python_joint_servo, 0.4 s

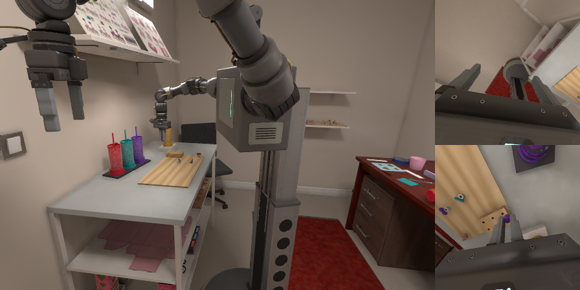R joints 101 80 -118 80 -73 5 33, 390 -670 996, 0 0 -100, 84 -54 0, 12. L joints 138 28 -132 88 -77 42 139, 546 320 1300, 0 0 -100, 0 -100 0, 110. Torso joints 856. Base. Camera 350 805 1380, -22 -93 -28, -98 22 2
right.servo_j([1.764, 1.389, -2.064, 1.388, -1.280, 0.088, 0.570])
right.gripper.move(0.012)
left.servo_j([2.414, 0.494, -2.305, 1.541, -1.352, 0.725, 2.422])
left.gripper.move(0.110)
torso.move(0.856)
base.move(0.000, 0.000, 0.000)

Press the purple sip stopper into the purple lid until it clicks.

right.servo_j([1.827, 1.150, -2.060, 1.178, -1.378, 0.192, 0.587])
right.gripper.move(0.000)
left.servo_j([2.414, 0.496, -2.305, 1.543, -1.351, 0.724, 2.423])
